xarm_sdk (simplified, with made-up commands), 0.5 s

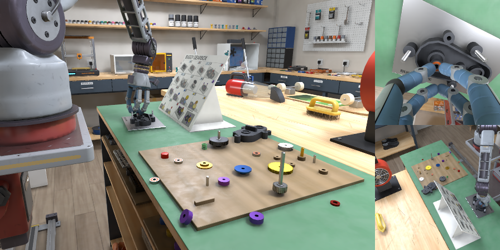R 534 495 51, -20 -7 -98, 33 -94 0, 4, tips 19 -10 147, 18 10 147, -18 5 146, -18 -6 146. Base. Camera 288 -566 289, 39 88 -27, 91 -41 0
arm.set_servo_cartesian([534.1, 494.5, 51.4, -179.8, 12.4, 19.4])
arm.set_gripper_position(27)
arm.move_thumb(18.7, -9.8, 147.0)
arm.move_index(18.4, 10.1, 147.3)
arm.move_middle(-18.4, 5.5, 145.7)
arm.move_ring(-18.4, -5.5, 145.7)
base.move(0.0, 0.0, 0.0)

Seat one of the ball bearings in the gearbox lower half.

arm.set_servo_cartesian([539.3, 496.6, 47.8, -179.8, 12.4, 19.4])
arm.set_gripper_position(0)
arm.move_thumb(18.5, 1.1, 142.1)
arm.move_index(18.4, -6.8, 139.5)
arm.move_middle(-18.4, -6.8, 139.4)
arm.move_ring(-18.4, 6.8, 139.4)
